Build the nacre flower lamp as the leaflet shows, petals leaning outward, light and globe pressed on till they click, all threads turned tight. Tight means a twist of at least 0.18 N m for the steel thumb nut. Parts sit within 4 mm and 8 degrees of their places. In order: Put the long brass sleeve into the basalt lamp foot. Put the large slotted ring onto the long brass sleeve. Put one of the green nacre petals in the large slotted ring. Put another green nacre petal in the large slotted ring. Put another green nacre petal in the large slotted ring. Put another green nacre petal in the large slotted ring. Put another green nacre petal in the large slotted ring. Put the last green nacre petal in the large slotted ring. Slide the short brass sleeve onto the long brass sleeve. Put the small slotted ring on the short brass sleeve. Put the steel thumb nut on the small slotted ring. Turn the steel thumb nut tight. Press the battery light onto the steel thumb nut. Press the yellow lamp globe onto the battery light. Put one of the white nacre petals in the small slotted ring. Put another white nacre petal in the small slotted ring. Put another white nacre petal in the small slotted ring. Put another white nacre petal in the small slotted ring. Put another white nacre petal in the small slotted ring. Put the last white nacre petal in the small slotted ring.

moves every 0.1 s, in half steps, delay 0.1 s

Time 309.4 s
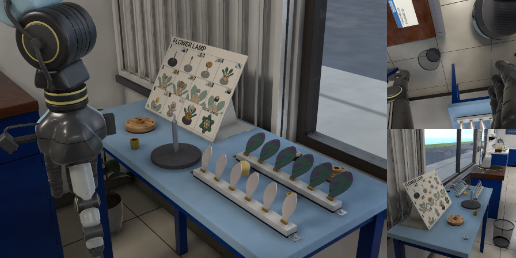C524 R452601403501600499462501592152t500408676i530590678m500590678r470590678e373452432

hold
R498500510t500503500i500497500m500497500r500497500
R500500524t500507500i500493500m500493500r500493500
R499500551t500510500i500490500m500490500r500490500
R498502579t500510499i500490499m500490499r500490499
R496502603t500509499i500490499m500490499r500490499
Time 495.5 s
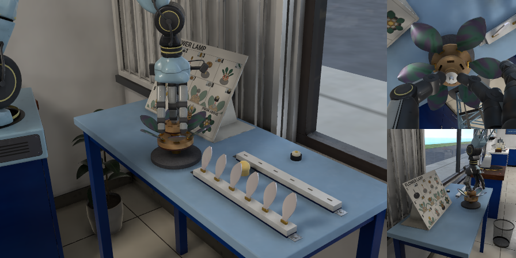C524 R482623561500600500499500400019t500478675i530597676m500520678r470595676e405468558

R500498498t500499500m500501500
hold
Rt500500499m500500499
Rt500500499m500500499
R500500500t500496500i500502499m500505500r500502499
Rt500491500i500514492m500510500r500515492
Rt500486500i500520487m500512500r500520489
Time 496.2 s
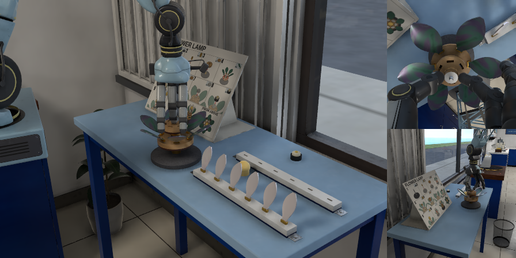C524 R482623561500600500498500400028t500473675i530598675m500525678r470596676e405468558

Ri500520486m500510500r500520488
Rt500494500i500514489r500515489
Ri500509493r500510492
R500498500r500506494
R500494500i500503498r500504497
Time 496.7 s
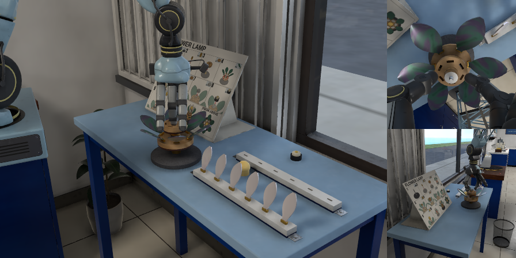C524 R482623561500600500498500400051t500462676i530623659m500536678r470622659e405468558

R506482501500498500500i500501499
R516464503500494502500r500505496
R540460505500488502500r500504496
R572468505500480500500i500504497r500502498
R601486502500474500500i500503497
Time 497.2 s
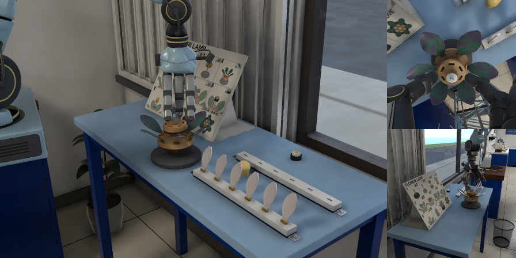C524 R488616561500600500505500400051t500462676i530621660m500536678r470625657e404467556

R617504494502470500500i500503497
R624518487502468500500
R625528484500468498500
R625532484500468498500
R623534481502468498500
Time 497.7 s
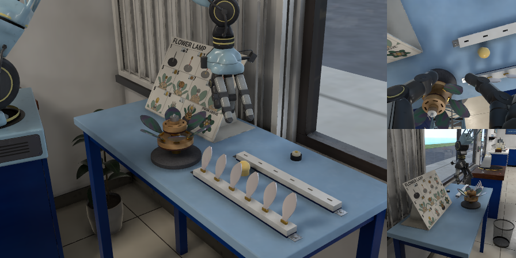C524 R521619559499600499534499406051t500462676i530624657m500536678r470625657e426478560

R624538479502468498500
R622540479503468496500
R619544482503468496500
R616548486503470496500
R603554492502476498500
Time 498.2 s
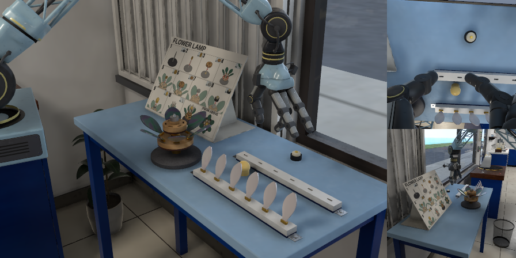C524 R554630554499600500561500421051t500462676i530624657m500536678r470625657e454498557

R582560498500484498500
R557554502501492496500e542564501
R532538506
R513520504
hold
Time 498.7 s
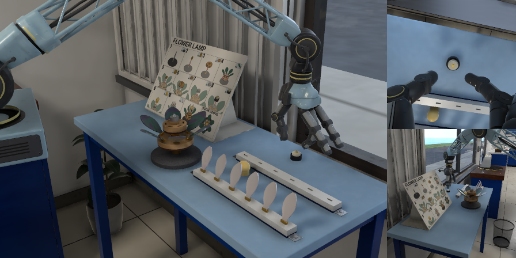C524 R571643554499600500569501428051t500462676i530625657m500536678r470625657e470518555

R500502500
hold
hold
R504512503t500503500m500497500
R508526503i500499501m500495499r500498501
R508540503t500501500i500501500m500499500r500499500
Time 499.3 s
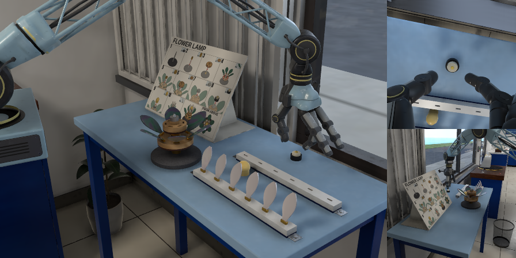C524 R571644554500600500569500427050t500462676i530625657m500536678r470625657e470519555

R506544501t500501500m500498500
R504536501m500501500r500502499
R500526500r500501500
R500512502
Rr500499501
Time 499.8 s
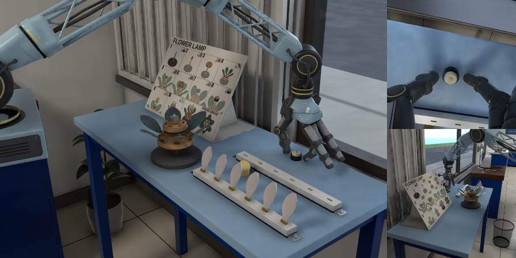C524 R573654555500600500569500427046t500464676i530624657m500533678r470626656e474525556

Rm500500501
hold
Rt500501500
R500502500t500504500m500496500
Rm500495500
Rt500504500
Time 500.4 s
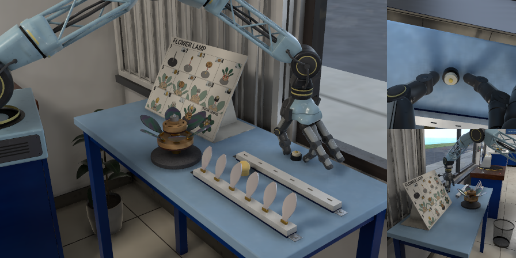C524 R573654555500600500569500427043t500466676i530624658m500532678r470625657e474525556

Rt500504500m500495500
Rt500504500m500495500
Rt500504500
R498502500t500504500m500495500
Rt500504500
Rt500501500m500497499
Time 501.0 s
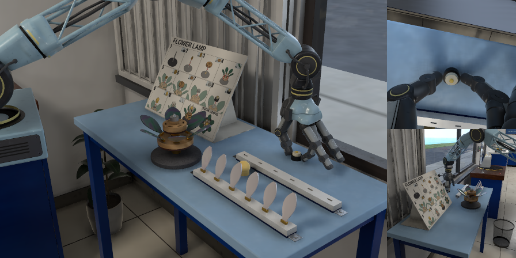C524 R573654555500600500569500427031t500472676i530624658m500527678r470625657e474525556

Rt500506498i500498502m500489497r500497503
Rt500511496i500494505m500482493r500493506
Rt500512496i500490508m500480493r500492506
Rt500513496m500480493r500492506
Ri500492506r500492506
Ri500492505r500492505
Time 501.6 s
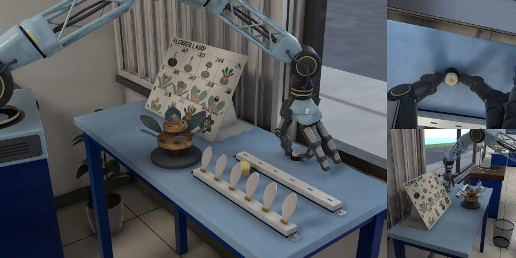C524 R573654555500600500569500427028t500473675i530616665m500525677r470616664e474525556

Ri500492505r500492505
Ri500492505r500492505
R500500500i500492505r500492505
R498494500i500493504m500481494r500492505
R492484497r500493504
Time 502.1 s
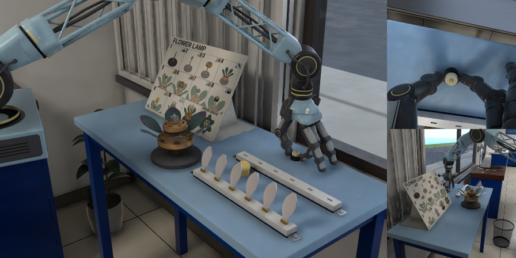C524 R573654555500600500569500427028t500473675i530604672m500525677r470604672e474525556

R477468492
R457458490500498500500i500497501r500498501
R427454497
R406454504500496500500
R394452512i500497501r500499500
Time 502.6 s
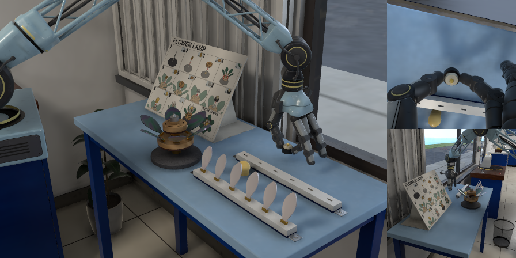C524 R563646554500600500569500428028t500473675i530597675m500525678r470598675e466513556

R391450517500496502500
R391446519498494502500
R391442519498494502500r500498501
R391442517499494504500
R392442515499494504500
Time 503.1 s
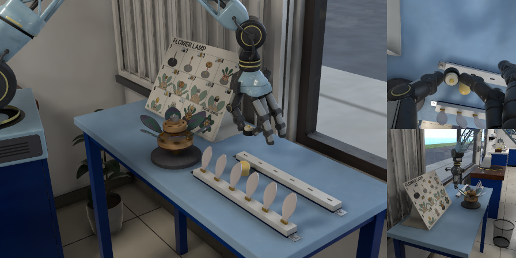C524 R534632558502600500573499431028t500473675i530595676m500525678r470596676e444489557

R392442513
R390444513500496502500
R391448509499494504500
R391454505497494504500
R398470502
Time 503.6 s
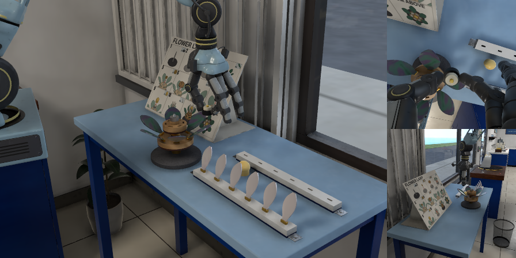C524 R504617561501600501576500435028t500473675i530595676m500525678r470595677e418470550

R411486498500496502500
R436502493
R461512493
R482514497
R494510499
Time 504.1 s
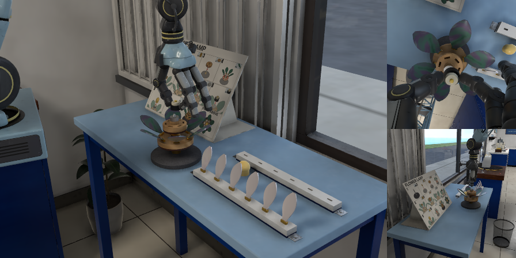C524 R483614561501600500578499437028t500474675i530595676m500525678r470595677e403463543

R500504500500500502500
hold
R500500500
hold
Rt500515495m500477491r500500499
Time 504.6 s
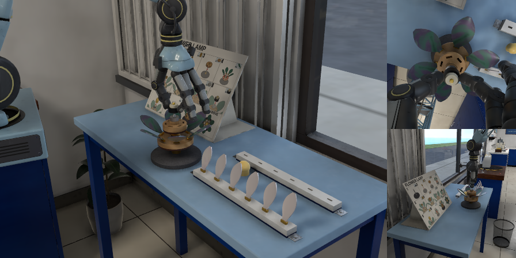C524 R482616561500600500578500437028t500474675i530595676m500525678r470595677e404463544

R500504500t500519493m500471488
R500510502m500470488e503504515
R500514502498500500500t500520492m500469487e505504517
R500516502
R502514500
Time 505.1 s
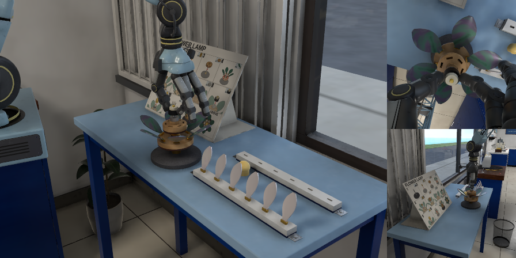C524 R482618561500600499578500437027t500474675i530595676m500525677r470595676e405464546

R500512500
R500516500
R500518500
hold
R500506500
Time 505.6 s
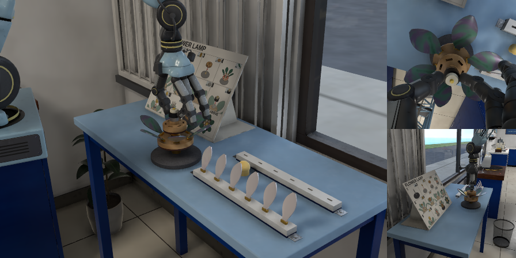C524 R482620561500600499578500437027t500474675i530595676m500524677r470595676e406465547

R500502500
R500498500
R500496500
hold
hold
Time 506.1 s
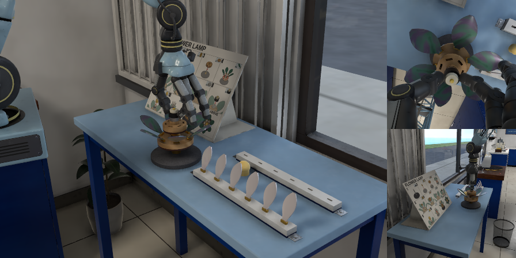C524 R482620561500600499578499437027t500474675i530595676m500525678r470595676e406465547

Rt500510497m500484495
Rt500501500m500499500
Rt500499500m500501500
hold
Rt500500499m500500499
Rt500499500i500502499m500501500r500502499
Rt500495500i500504498m500505500r500504498
Rt500489500i500515492m500510500r500514493
Rt500488500i500520488m500510500r500521488
Rt500492501i500519488r500519488
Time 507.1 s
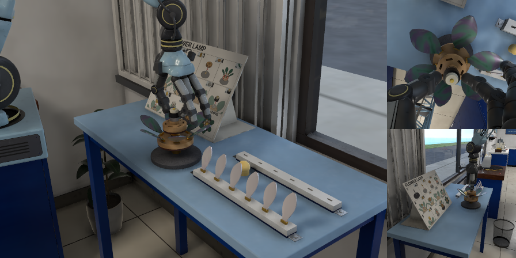C524 R482619561500600499578499437040t500468675i530600674m500531678r470600673e406464547

Ri500515489r500513491
Ri500510493r500509493
R500498500t500499500i500506495r500506495
R500496500r500504497
R502484500
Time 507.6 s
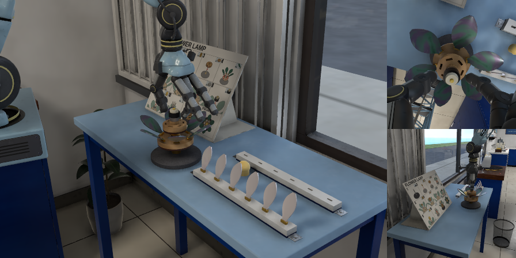C524 R482619561500600499578499437055t500460676i530623658m500538678r470622659e406464547

R508468501500502498500i500501499r500501499
R526458503500504498500
R550458503500510500500
R576476497500514502500r500504497
R596498486500518502500
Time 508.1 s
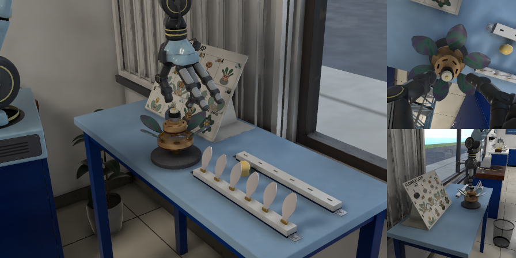C524 R488611562501600499575499434056t500459676i530624657m500538678r470621660e404463545

R606518474500520500500r500503497
R605534460502520498500
R597546448502518498500
R590552439500520498500
R579560435500520498500
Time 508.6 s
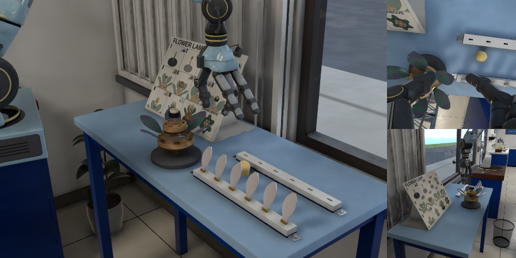C524 R515616553499600500563500422056t500459676i530624657m500538678r470625657e425474552

R563568432500518498500
R544572435500516498500
R526570448501512496500
R511558463501508496500
R500538480
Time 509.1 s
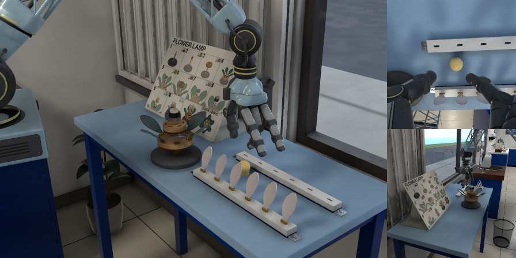C524 R531634536499600500549500413056t500459676i530624657m500538678r470625657e446488551

R497520491
hold
R498502500
hold
hold
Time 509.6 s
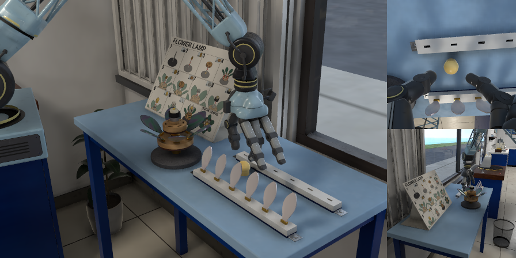C524 R531640534500600500548500412056t500459676i530624657m500538678r470625657e449490550

R500508500t500503500m500497500
R502518500t500504499i500499501m500495499r500499501
R502530500t500501500i500501500m500499500r500500501
R502538500t500502500m500498500
R500538500t500506499i500496504m500492499r500496503
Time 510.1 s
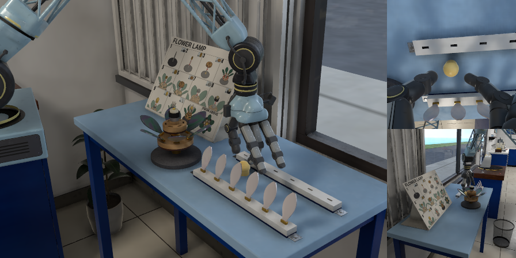C524 R531644534500600500548500412050t500462675i530625657m500535677r470625657e451492550

R500532500t500501500i500499501m500499500r500499500
R500524500i500501499m500502500r500503498
R500516500r500505496
Rm500503501r500505496
Ri500502498
